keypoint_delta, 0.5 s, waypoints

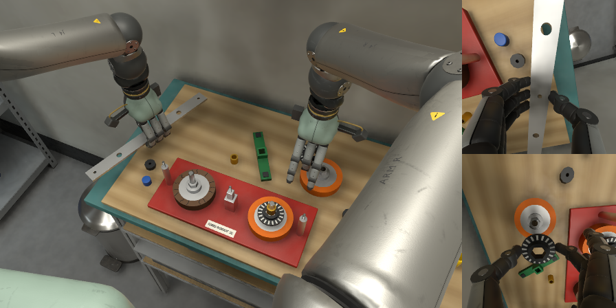R 156 726 513, -1 100 0, -41 0 -91, 53, tips 0 -37 145, 23 79 145, 0 33 147, -23 81 144. L -231 766 616, 0 100 -1, -71 0 71, 26, tips 0 23 145, 23 -20 147, 0 -20 146, -23 -20 146. Base. Camera 838, -3 82 58, 100 4 0

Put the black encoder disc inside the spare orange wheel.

R515522502494501488506501515t500508499i500501500m500489498r500500500 L499500500511499490491499510t500473489i500516494m500515494r500515495 B500500500
